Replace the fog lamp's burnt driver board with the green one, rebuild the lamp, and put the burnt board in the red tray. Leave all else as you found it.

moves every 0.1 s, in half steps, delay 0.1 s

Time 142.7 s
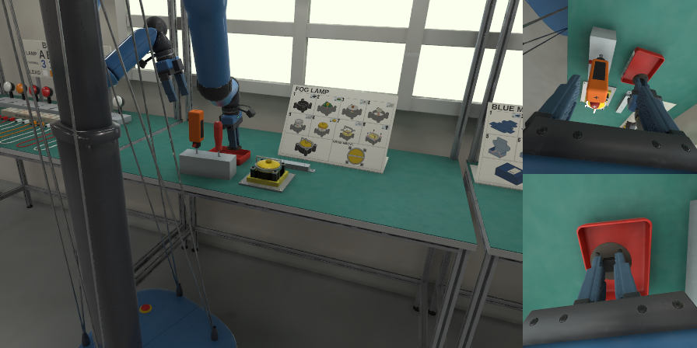C523 R476625614510599507468510406017e466550531 L430574589529596497527495596080e363557542

R500502500
R500514500
R500528500
R500540500
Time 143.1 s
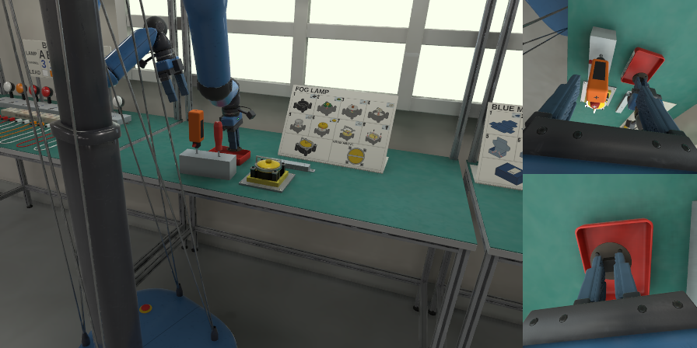C523 R476627614510599507468510406017e466550532 L430574589529596497527495596080e363557542

R500544498
R500536498
R500520500500500500511
R500508500
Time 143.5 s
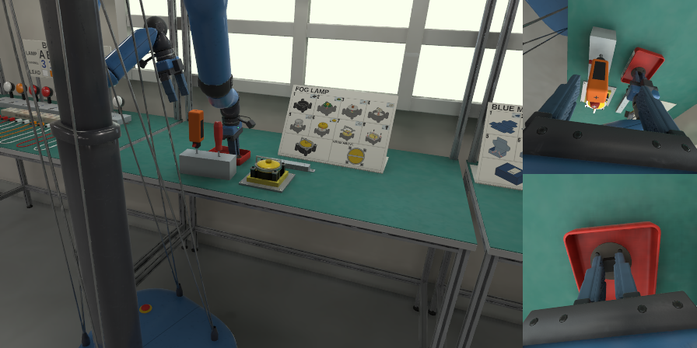C523 R476636613510599507468510406017e466549535 L430574589529596497527495596080e363557542

hold
hold
hold
R500500500
